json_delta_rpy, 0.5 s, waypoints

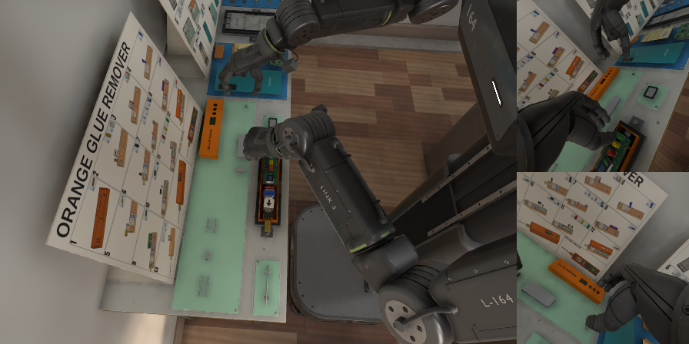R 425 -206 95, 6 13 -99, 100 0 6, 48, tips 12 9 104, 20 70 106, 5 70 105, -8 34 55, -18 33 50. L 364 -67 60, -10 -8 -99, -91 41 6, 15, tips 13 -26 105, 20 -53 105, 6 -53 106, -8 -34 55, -18 -33 50. Base. Camera 369 298 687, 1 -45 -89, -100 -6 2

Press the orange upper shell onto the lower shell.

{"right": {"position": {"x": 65.7, "y": 50.9, "z": -48.1}, "rotation": {"roll": -7.4, "pitch": -6.3, "yaw": 0.0}, "grip": 0.61, "thumb": {"thumb_x": 0.1, "thumb_y": -0.3, "thumb_z": 0.0}, "index": {"index_x": 0.0, "index_y": 0.3, "index_z": 0.0}, "middle": {"middle_x": 0.4, "middle_y": -0.2, "middle_z": 0.0}, "ring": {"ring_x": 0.0, "ring_y": 0.0, "ring_z": 0.1}, "little": {"little_x": 0.2, "little_y": 0.0, "little_z": 0.1}}, "left": {"position": {"x": 7.3, "y": 117.3, "z": 34.8}, "rotation": {"roll": -2.7, "pitch": -0.5, "yaw": 9.8}, "grip": 0.18, "thumb": {"thumb_x": -1.0, "thumb_y": 0.0, "thumb_z": -0.9}, "index": {"index_x": 0.0, "index_y": -0.9, "index_z": 0.7}, "middle": {"middle_x": 0.0, "middle_y": -0.6, "middle_z": -0.5}, "ring": {"ring_x": 0.0, "ring_y": 0.1, "ring_z": 0.0}, "little": {"little_x": 0.2, "little_y": 0.0, "little_z": 0.1}}, "base": {"forward": 0.0, "left": 0.1, "turn_left": 0.0}}
